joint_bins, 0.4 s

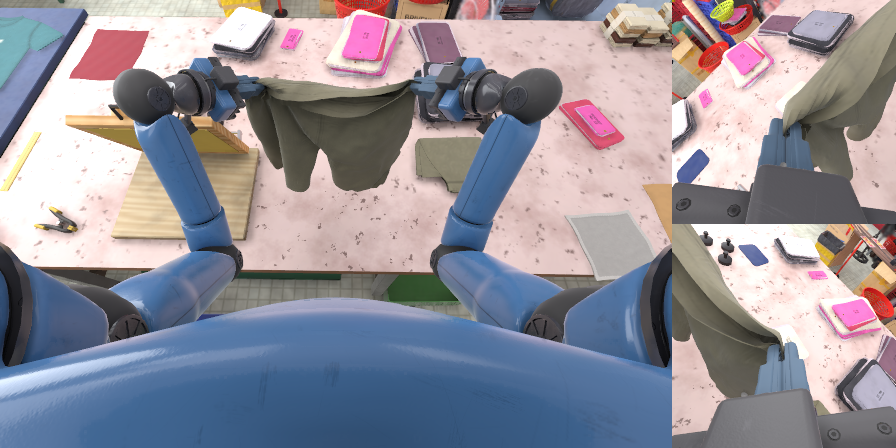R joints 11 23 130 40 -100 -55, 585 -173 576, 70 50 -50, 71 -50 50, 3. L joints 11 22 130 39 -99 -55, 584 170 576, 71 -50 -50, -71 -50 -50, 4. Torso joints 830. Base. Head 0 66. Camera 90 0 984, 41 0 -91, 0 -100 0

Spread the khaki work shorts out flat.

125 131 120 122 137 125 4 126 131 120 123 137 125 15 128 128 128 128 128 128
